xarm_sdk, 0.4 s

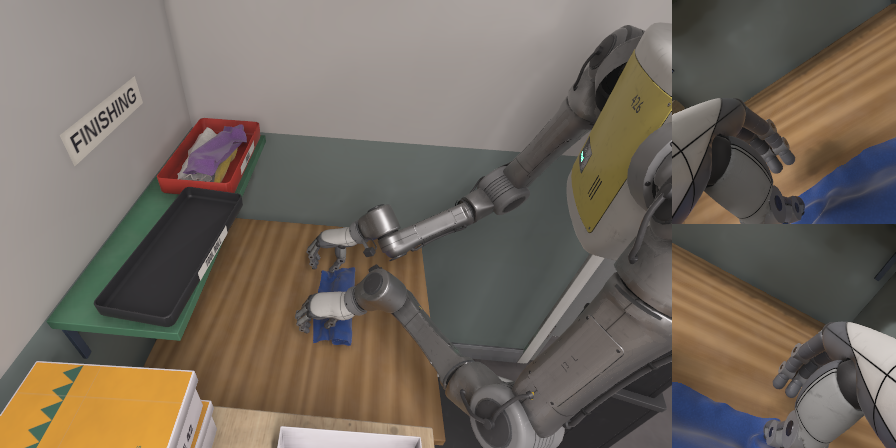R 613 -62 53, 16 13 -98, 98 7 17, 33, tips 15 26 134, 25 75 135, 7 75 135, -11 76 131. L 560 120 53, 18 -2 -98, -95 -27 -17, 33, tips 15 -26 134, 25 -76 135, 7 -76 135, -11 -76 132. Base. Camera 363 647 885, 22 -71 -66, -94 -33 4
right.set_servo_cartesian([613.2, -62.1, 52.6, 169.9, -6.6, 95.5])
right.set_gripper_position(271)
right.move_thumb(14.6, 26.1, 134.0)
right.move_index(25.0, 75.4, 135.2)
right.move_middle(6.6, 75.5, 135.2)
right.move_ring(-11.3, 76.4, 131.3)
left.set_servo_cartesian([559.6, 120.3, 52.7, -170.1, -3.8, -74.7])
left.set_gripper_position(273)
left.move_thumb(14.5, -26.1, 134.4)
left.move_index(25.0, -75.6, 135.2)
left.move_middle(6.7, -75.7, 135.3)
left.move_ring(-11.1, -76.1, 131.5)
base.move(0.0, 0.0, 0.0)

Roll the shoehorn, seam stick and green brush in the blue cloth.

right.set_servo_cartesian([611.3, -66.1, 60.7, 170.8, -6.5, 95.4])
right.set_gripper_position(310)
right.move_thumb(14.6, 23.6, 134.0)
right.move_index(25.0, 77.4, 135.2)
right.move_middle(6.6, 77.5, 135.2)
right.move_ring(-11.3, 78.4, 131.3)
left.set_servo_cartesian([556.0, 120.4, 60.5, -170.9, -3.8, -74.6])
left.set_gripper_position(308)
left.move_thumb(14.5, -23.6, 134.4)
left.move_index(24.9, -77.1, 135.2)
left.move_middle(6.7, -77.2, 135.3)
left.move_ring(-11.1, -77.6, 131.5)
base.move(0.1, 0.0, 0.0)
